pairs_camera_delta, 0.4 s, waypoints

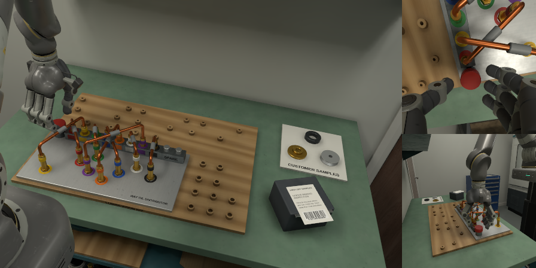R -409 -54 1022, -10 75 65, -43 56 -71, 53, tips 0 -39 176, 30 38 178, 0 37 178, -30 37 178. Base. Camera 758, 9 -75 -65

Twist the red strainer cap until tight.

position x=-2 y=+16 z=+15 rotation rx=+0.0 ry=+0.1 rz=+0.1 grip=+1 thumb thumb_x=+0 thumb_y=+0 thumb_z=+0 index index_x=+0 index_y=+0 index_z=+0 middle middle_x=+0 middle_y=+1 middle_z=+0 ring ring_x=+0 ring_y=+0 ring_z=+0
